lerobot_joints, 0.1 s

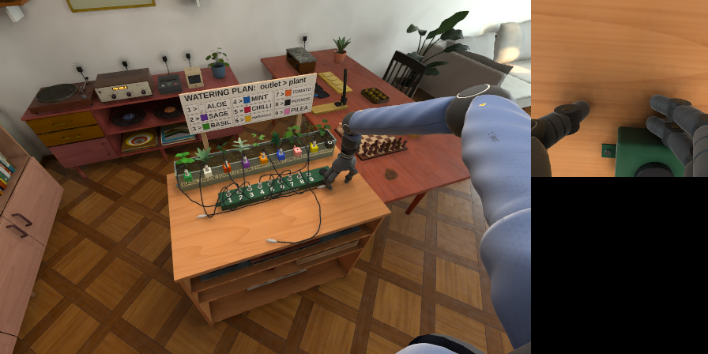R joints 83 37 -124 61 -53 12 19, 882 -489 22, 0 0 -100, -18 98 0, 75, tips 0 -50 177, 15 48 178, -15 47 178. Torso joints 904. Base. Camera 138 -20 920, 68 -9 -73, -14 -99 0
{"j1.pos": 82.6, "j2.pos": 37.3, "j3.pos": -124.4, "j4.pos": 60.5, "j5.pos": -52.7, "j6.pos": 12.2, "j7.pos": 18.9, "grip.pos": 49, "thumb_x.pos": 0.0, "thumb_y.pos": -49.7, "thumb_z.pos": 176.6, "index_x.pos": 15.2, "index_y.pos": 48.0, "index_z.pos": 177.7, "middle_x.pos": -15.2, "middle_y.pos": 46.8, "middle_z.pos": 177.6, "t1.pos": 904.1, "forward.pos": 0.0, "left.pos": 0.0, "turn_left.pos": 0.0}

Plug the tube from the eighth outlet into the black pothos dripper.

{"j1.pos": 82.7, "j2.pos": 37.8, "j3.pos": -124.0, "j4.pos": 62.5, "j5.pos": -52.9, "j6.pos": 10.9, "j7.pos": 20.0, "grip.pos": 50, "thumb_x.pos": 0.0, "thumb_y.pos": -49.6, "thumb_z.pos": 176.6, "index_x.pos": 15.2, "index_y.pos": 48.2, "index_z.pos": 177.8, "middle_x.pos": -15.2, "middle_y.pos": 49.8, "middle_z.pos": 178.6, "t1.pos": 904.0, "forward.pos": 0.0, "left.pos": 0.0, "turn_left.pos": 0.0}
